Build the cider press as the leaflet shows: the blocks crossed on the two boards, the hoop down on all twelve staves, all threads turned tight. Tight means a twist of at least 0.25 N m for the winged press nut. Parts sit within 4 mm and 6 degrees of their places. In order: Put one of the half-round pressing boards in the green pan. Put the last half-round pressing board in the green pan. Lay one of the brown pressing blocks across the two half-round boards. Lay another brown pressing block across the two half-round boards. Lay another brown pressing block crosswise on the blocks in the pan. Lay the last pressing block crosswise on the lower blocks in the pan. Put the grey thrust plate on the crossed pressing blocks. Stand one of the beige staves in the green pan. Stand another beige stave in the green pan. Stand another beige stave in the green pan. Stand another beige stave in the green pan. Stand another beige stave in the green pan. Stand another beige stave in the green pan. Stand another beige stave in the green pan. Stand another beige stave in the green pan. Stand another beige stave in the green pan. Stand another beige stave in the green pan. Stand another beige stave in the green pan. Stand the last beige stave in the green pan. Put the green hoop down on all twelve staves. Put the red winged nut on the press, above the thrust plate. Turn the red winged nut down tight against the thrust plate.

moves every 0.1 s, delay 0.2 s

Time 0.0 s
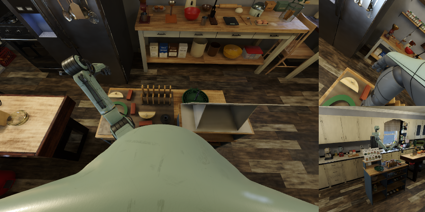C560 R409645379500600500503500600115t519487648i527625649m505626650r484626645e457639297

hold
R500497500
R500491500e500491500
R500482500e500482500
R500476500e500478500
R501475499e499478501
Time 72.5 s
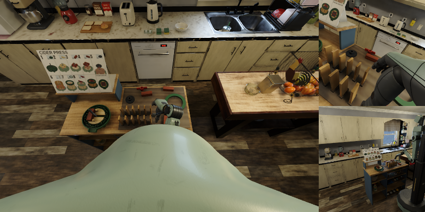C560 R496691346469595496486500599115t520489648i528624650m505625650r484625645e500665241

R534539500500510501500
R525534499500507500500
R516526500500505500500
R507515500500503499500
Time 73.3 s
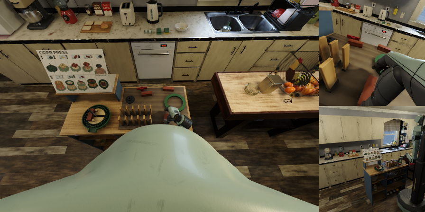C560 R514712346466594502506500600115t520489648i528624650m505625650r484625645e497665238

R500517501500501500500
R500520500
R500517500
R500510500
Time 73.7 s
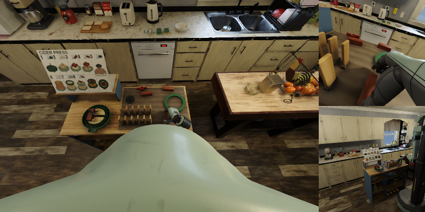C560 R514717346466594502507500600113t519490648i528622650m505622650r484623645e497664238

hold
hold
hold
Rt500504500i500495500m500497500r500496500
R500501500t500505500i500494500m500493500r500495500
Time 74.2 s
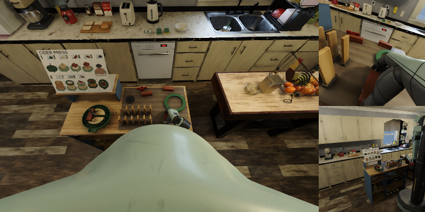C560 R514721346466594502507500600112t519491649i528622650m505622650r484622645e497664238

Rt500505500i500494500m500495500r500495500
Rt500504500i500495500m500495500r500495500
Rt500504500i500496500m500495500r500495500
Rt500504501i500497501m500499500r500494500
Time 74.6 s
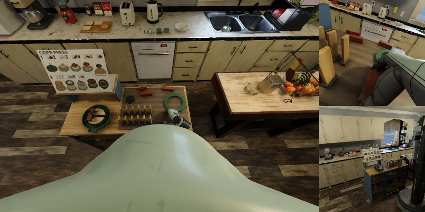C560 R514721346466594502507500600100t519496649i527615650m505616650r484617645e497664238

Rt501519502i500490501m500496500r500495500
Rt501533501i499482501m500493500
Rt501537500i499479501m500490500
Rt501536499i499478501m500489500
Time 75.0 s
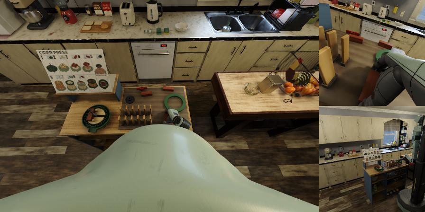C560 R514721346466594502507500600095t520499649i528613650m505614650r484611645e497664238

R500500500i500477501m500488500r500499500
R499498500
R497486500
R493472500
R483462500
R474456501500499500500
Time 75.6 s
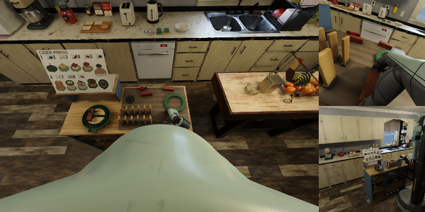C560 R514718346466594502507500600094t519501650i528613650m505614650r484609645e497664237

R470454502
R469455502
R465460502
R461467502
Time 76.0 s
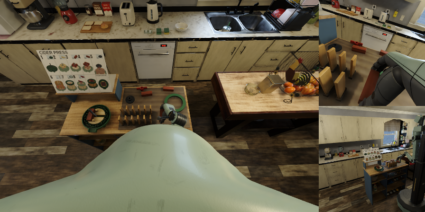C560 R504700347467594502507500600094t519501650i528613650m505614650r484609645e498664235

R455480502500499501500
R449493502
R447499503500499501500
R448500503
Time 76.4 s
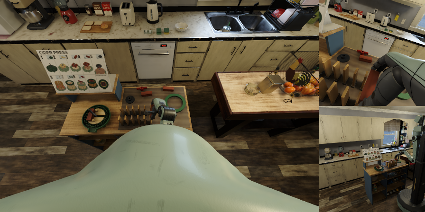C560 R487686347467594502506500600094t519501650i528613650m505614650r484609645e500664236

R447500502500499501500t503535499i499477501
R446500502
R445500503500499501500
R445500503
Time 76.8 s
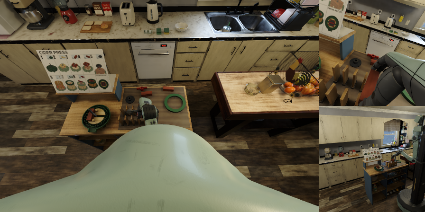C560 R463686348467594502505500600094t519501650i528613650m505614650r484609645e503665239

R445500503500499501500
R445500503
R446500502500499501500
R446500502
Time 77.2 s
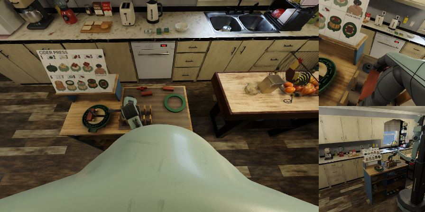C560 R439686349467594501505500600094t520501650i527613650m505614650r484609645e500665248

R446505503500499501500
R448512503
R450519502500499500500
R452524502
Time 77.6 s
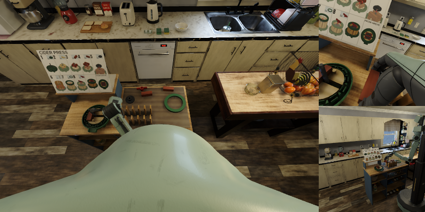C560 R415687351466594501504500600094t520501650i527613650m505614650r484609645e490663258

R453526502
R455527502500499501500
R464525502
R476522501
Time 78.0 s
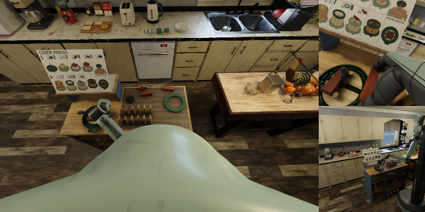C560 R393697351467594500503501600094t520501650i527613650m505614650r484609645e479660265

R489514501501500501500
R498505501
hold
hold
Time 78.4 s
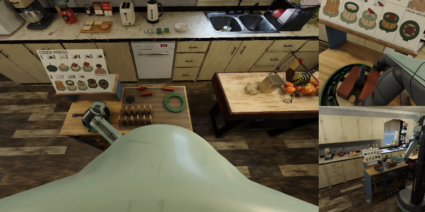C560 R381706352466594500502501600094t520501650i527613650m505614650r484609645e472658268

R497500500
R495500499500500501500
R496501499t501535499
R499504499
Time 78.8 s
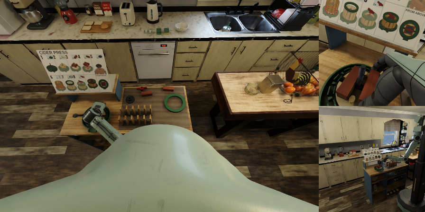C560 R381706352466594500502500600094t520501650i527613650m505614650r484609645e472658269

R501509500
R501513500
R500509500
R500503500
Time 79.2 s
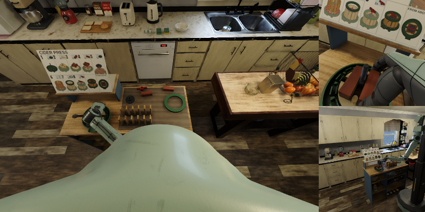C560 R380708352465594500502500600094t519501650i527613650m505614650r484609645e472658269

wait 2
Rt500518501i500488501m500494500
R500500500t499500500i500499500m500499500
Rt500499500i500501500m500501500r500501500
hold
Rt500500501i500501500m500501500r500502500
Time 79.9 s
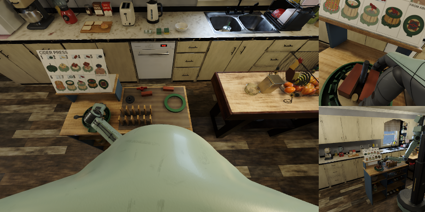C560 R380710352465594500502500600096t519499649i527614650m505615650r484609645e472658269

R500498500i500501500m500501500r500502500
R501487500t500496500i500505500m500506500r500506500
R506475500t501492499i500504501m500507500r500510500
R521471501499500499500i500504500r500510500
R533474502499500498500t500496499i500502500m500502500r500508500
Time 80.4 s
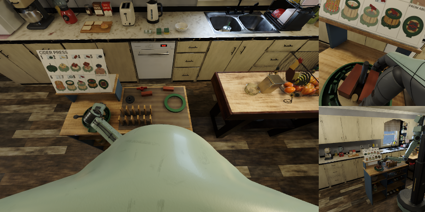C560 R380708352465594500502500600101t519497650i527617650m505617650r484612645e472658268

R525484501500500498500
hold
hold
hold
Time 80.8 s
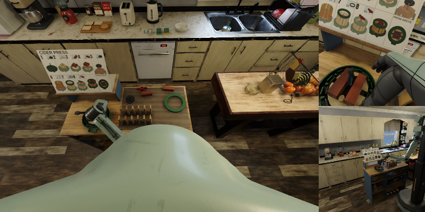C560 R390698352466594500502500600113t520490648i528622650m505623650r484623645e477660266

Rt500499500
hold
hold
Ri501501500r500491501
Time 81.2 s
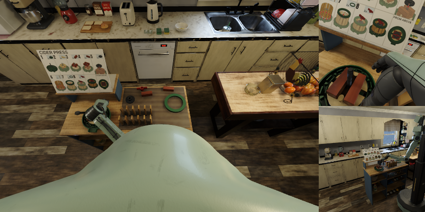C560 R390698352467594500502501600113t520490648i528622650m505623650r484624646e477660266

Rt500499500i502502500m502501500r500457493
Rt500498499i503502499m503502500r502432468
Rm503503500r503438439
Ri501503499r504467446
